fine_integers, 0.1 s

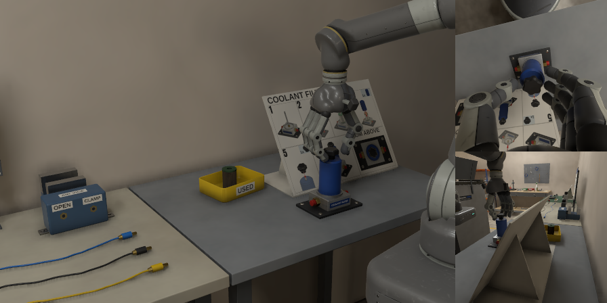R 511 -198 165, 1 0 -100, 42 91 0, 52, tips 0 -38 176, 30 36 178, 0 37 178, -30 36 178. Camera -318 885 607, 72 -62 -31, -66 -75 -3
51066,-19752,16477,6775,30615,-17,5167,0,-3836,17620,3034,3624,17843,0,3662,17791,-3034,3589,17828

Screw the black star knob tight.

51063,-19758,16467,536,31431,-51,4009,0,-2836,17620,3034,2624,17843,0,2762,17791,-3034,2589,17828
